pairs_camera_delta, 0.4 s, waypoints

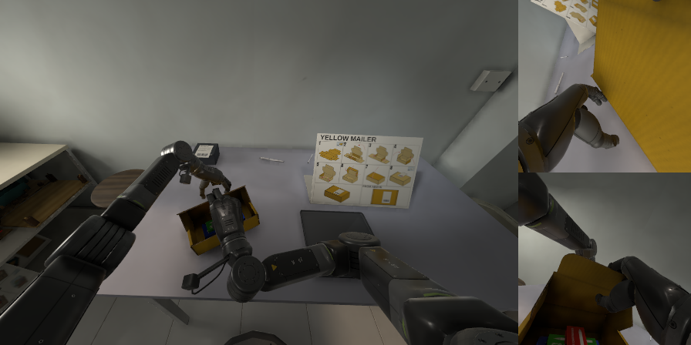R -130 95 505, -39 -11 91, -12 -98 -16, 26, tips 15 29 125, 24 70 126, 7 71 127, -10 39 67, -21 39 59. L -176 87 689, -10 78 62, -94 13 -32, 73, tips 15 -3 124, 24 -91 126, 6 -91 125, -9 -41 66, -21 -40 60. Base. Head -15 36. Camera 592, 2 -76 -65

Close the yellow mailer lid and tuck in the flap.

R: position x=-6 y=-32 z=+4 rotation rx=-12.9 ry=+2.2 rz=-3.3 grip=-26 thumb thumb_x=+4 thumb_y=+36 thumb_z=-16 index index_x=-3 index_y=-21 index_z=-7 middle middle_x=-2 middle_y=-22 middle_z=-10 ring ring_x=+0 ring_y=+0 ring_z=-6 little little_x=+0 little_y=+0 little_z=-4 | L: position x=+0 y=+0 z=+0 grip=+1 thumb thumb_x=+0 thumb_y=+0 thumb_z=+0 index index_x=-1 index_y=+0 index_z=-1 middle middle_x=+0 middle_y=+1 middle_z=+0 ring ring_x=+0 ring_y=+0 ring_z=+0 little little_x=+0 little_y=+0 little_z=+0 | base forward=+0 left=+0 turn_left=+0.0
